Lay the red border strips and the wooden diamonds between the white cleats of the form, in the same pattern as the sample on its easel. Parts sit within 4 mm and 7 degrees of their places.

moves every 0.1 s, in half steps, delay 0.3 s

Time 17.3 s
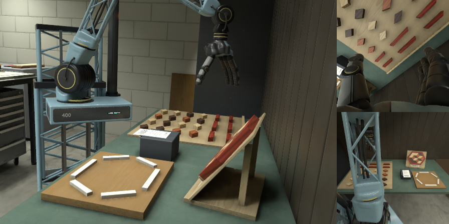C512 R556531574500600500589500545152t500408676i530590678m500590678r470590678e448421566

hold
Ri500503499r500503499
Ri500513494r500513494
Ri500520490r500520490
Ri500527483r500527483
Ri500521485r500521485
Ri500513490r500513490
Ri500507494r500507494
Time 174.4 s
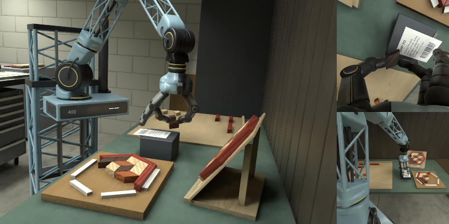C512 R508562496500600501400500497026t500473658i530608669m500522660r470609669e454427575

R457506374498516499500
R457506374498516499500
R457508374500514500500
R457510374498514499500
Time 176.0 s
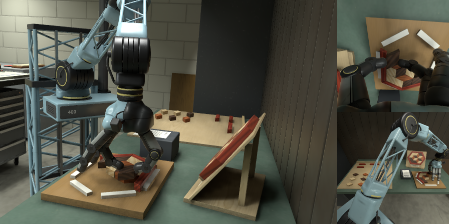C512 R480573418501600501403500523026t500473658i530608669m500522660r470609669e464457523

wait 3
R498502499500502500500
R496506498
R497506496
R499506497
R500508500
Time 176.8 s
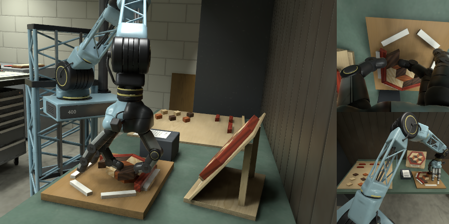C512 R480574418501600500403501524026t500473658i530608669m500522660r470609669e464457523

R499512502
R501512503
R503510504
R503510504
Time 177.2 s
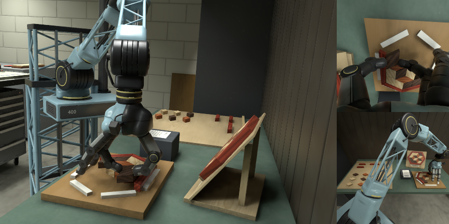C512 R480575418501600500403500524026t500473658i530608669m500522660r470609669e464458523

R501510503
R502508501
R500504500
R500502500
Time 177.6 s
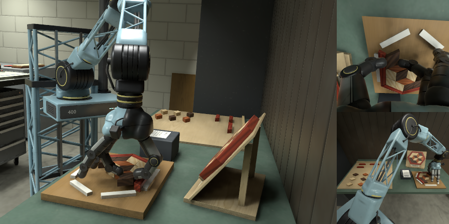C512 R480578419501600500403500524026t500473658i530608669m500522660r470609669e464459522

hold
hold
Rt500501499m500498499
Rt500500499m500499500
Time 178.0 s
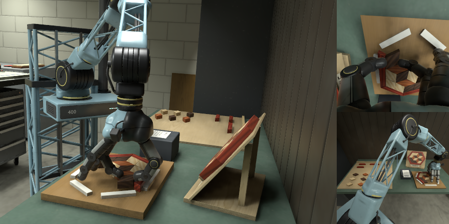C512 R480579419501600500403500524026t500473658i530608669m500522660r470609669e465459522

Rt500499500m500501500
Rt500499500
Rt500498500i500502499m500503500r500502499
Rt500497500i500509494m500505500r500509494
Rt500498500i500511492r500511491
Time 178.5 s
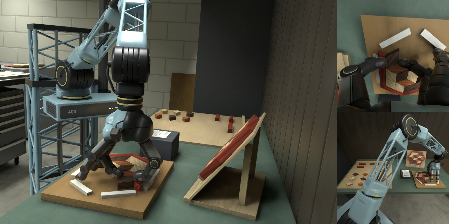C512 R480579419501600500403500524027t500472658i530608669m500523660r470609669e465459522

Ri500511492r500510492
Ri500508494
Ri500505496r500503497
Rr500505496
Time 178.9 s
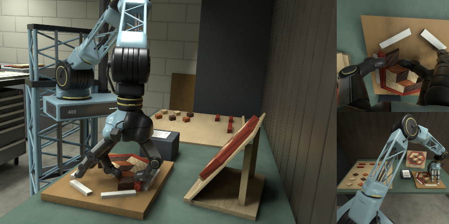C512 R480579419501600500403500524033t500470658i530617663m500527660r470618663e465459522

Ri500501499
Ri500501499r500504497
Rr500505496
Rr500503497
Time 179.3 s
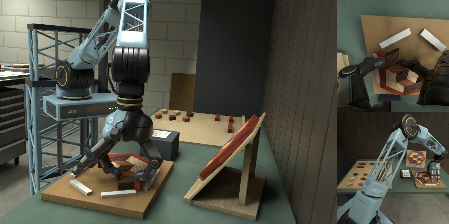C512 R480579419501600500403500524034t500470658i530624658m500528661r470619662e465459522

R501490503
R500474509r500502498
R503462532t500501500r500504496
R509458566r500504496
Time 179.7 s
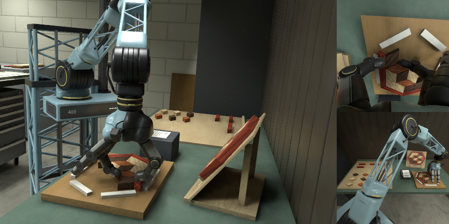C512 R480579419501600500403500524034t500470658i530624657m500528661r470623659e465459522

R514460597500496500500
R516466618499494502500r500504496
R518476627501492503500r500503497
R519484630502490501500
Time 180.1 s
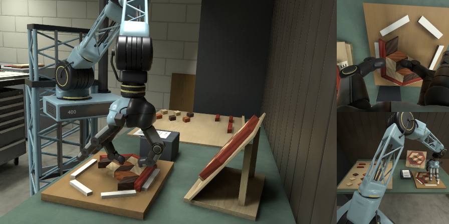C512 R482570431501600500403501523034t500471658i530625657m500528661r470622660e463449534

R518488627502490501500
R517488629502490501500
R519492630502490501500
R519494630501488503500r500503497
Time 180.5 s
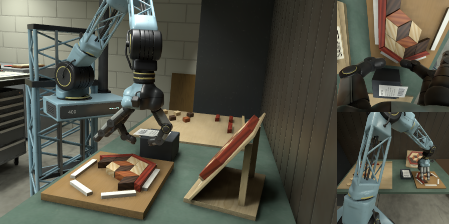C512 R486566458501600499401501517034t500471658i530625657m500528661r470621660e458436553

R517496629501490503500
R519496630502490501500
R517496629504490502500r500503497
R518498627502490501500
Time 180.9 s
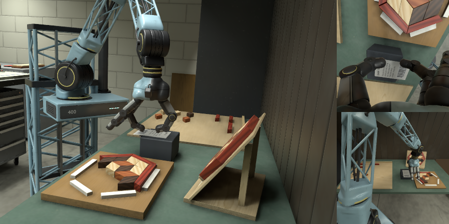C512 R490565482501600499401501510034t500471658i530625657m500528661r470621661e453428566

R518500627502490501500r500503497
R517500629502490501500r500503497
R517500629502490501500r500503497
R520500628502488501500r500503497
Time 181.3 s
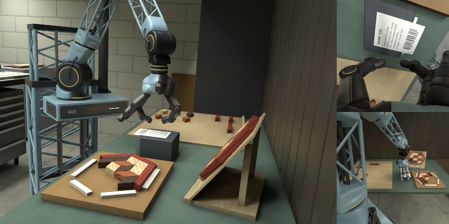C512 R495564509501600499400501503034t500471658i530625657m500528661r470619662e443421580

R520500628502488501500r500503497
R518502627502490501500
R517502629502490501500r500505496
R517504629502490501500r500506495
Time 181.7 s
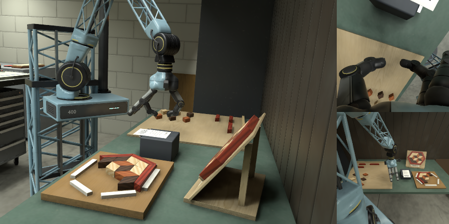C512 R499565540500600499400500495034t500471658i530625657m500528661r470616664e431416591

R517504629502490501500r500506495
R517506629503490499500r500505496e490500535
R518508627501490498500r500505496e497502534
R517512629500490500500r500504496e503502521
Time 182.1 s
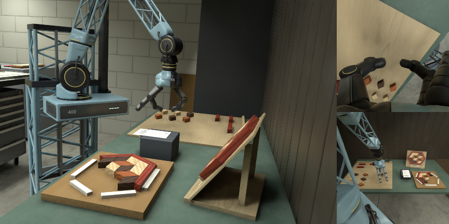C512 R504565567499600499401499488034t500471658i530625657m500528661r470619662e426415597

R518514623502492501500e513504510
R517516614503494499500r500503497e520506505
R515520600503496499500r500503497e525508503
R511526580e530510507
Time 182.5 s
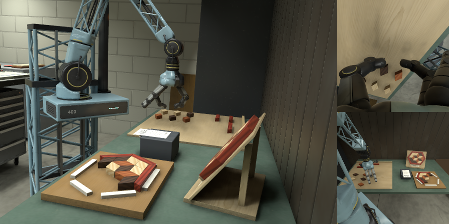C512 R508568594499600499402499481034t500471658i530625657m500528661r470621660e427416603

R509530553e530512512
R503528526r500503497e525510512
R501520507e515506509
R500510500r500503497
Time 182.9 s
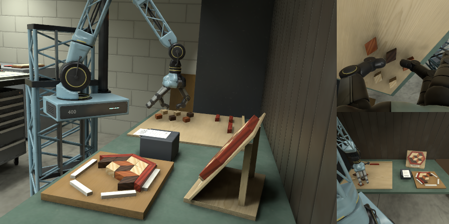C512 R511573611500600499402499479034t500471658i530625657m500528661r470620661e433418605

Rr500503497
Rr500503497
Rr500503497
Rr500503497
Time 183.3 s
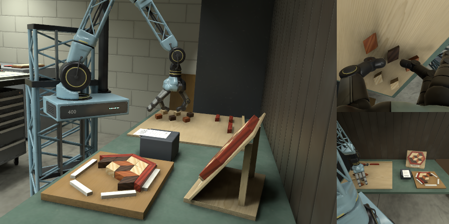C512 R511576612500600500402500479034t500471658i530625657m500528661r470618662e435419607

Rr500504496
hold
Rr500506495
R500506500
R500518500500498500500e512508517
R500526500r500505496e518510524
R497526501r500505496e517510521
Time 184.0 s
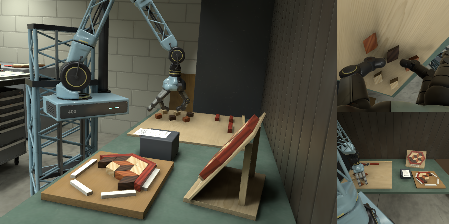C512 R511576612500600500402500479034t500471658i530625657m500528661r470616665e435419606

R498522499r500505496e514508518
R498516499r500504496e510508516
R500510500e506504511
Re502502505
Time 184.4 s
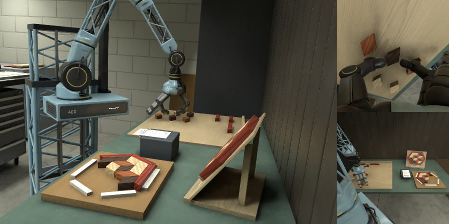C512 R511580612500600500402500479034t500471658i530625657m500528661r470621661e438420610

hold
hold
Rt500503500m500496499
Rt500505500m500494499
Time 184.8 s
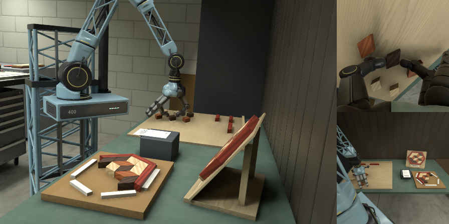C512 R511583612500600500402500479034t500471658i530625657m500528661r470624657e440421612

Rm500495500
Rt500503500m500495500
Rt500499500m500499500
R500502500t500500499i500495504m500497498r500495504
Ri500493506r500493506
Rt500502499i500492506m500496499r500493506
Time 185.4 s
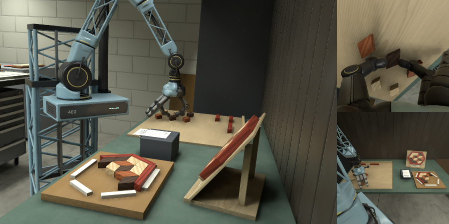C512 R511582612500600500402500479026t500474658i530625657m500523661r470624657e440421612

Ri500492506r500493505
Ri500492506r500492506
Ri500494505r500492505
Rt500503499i500495503
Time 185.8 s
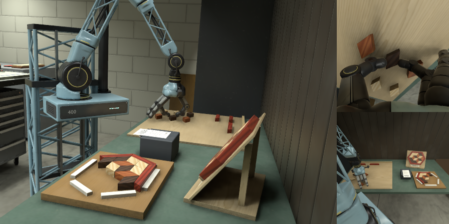C512 R511583612500600500402500479026t500473658i530617663m500522660r470618663e440422612

hold
Re503498484
hold
Re504498482
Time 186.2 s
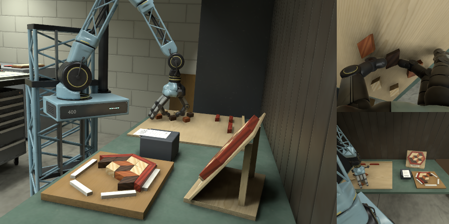C512 R511583612500600500402500479026t500473658i530609669m500522660r470609669e440421612

R497492501
R499474497
R494454484
R488438455500502500500
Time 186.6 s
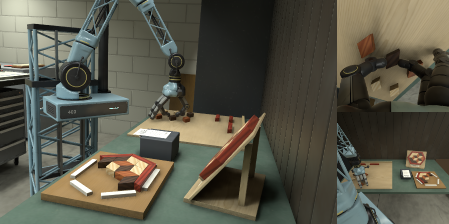C512 R511583612500600500402500479026t500473658i530608669m500522660r470608669e440421609

R477436421500504500500
R469448395500506500500
R466464383500508500500
R466474374499510502500
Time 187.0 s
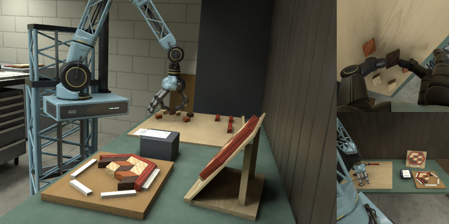C512 R508571603500600500402500480026t500473658i530608669m500523660r470608669e429416602

R464480373499512502500
R464486373499512502500
R464490373499510502500
R465492371497510501500
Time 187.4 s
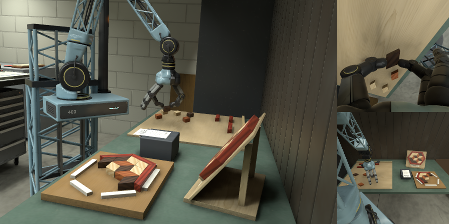C512 R501565581500600501401500485026t500473658i530608669m500523660r470608669e421414595

R463494370497512501500
R463496370497512501500
R465498371499512502500
R465500371499512502500
